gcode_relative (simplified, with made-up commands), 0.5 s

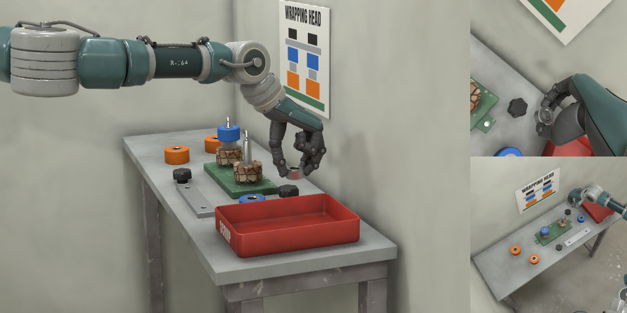R 523 -570 73, -1 0 -100, 97 -25 -1, 25, tips 15 24 124, 24 64 125, 7 64 125, -10 42 56, -22 41 51. Base. Camera -349 -1557 455, 58 77 -26, 79 -61 -3

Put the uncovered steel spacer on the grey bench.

G91 G1 X-0.2 Y-14.8 Z-49.1 A0.2 B0.1 C-4.8 S25.3
M100 (thumb) -1.0 -16.9 3.5
M100 (index) 1.2 9.3 2.4
M100 (middle) 0.9 8.9 3.2
M100 (ring) 0.1 0.2 -0.1
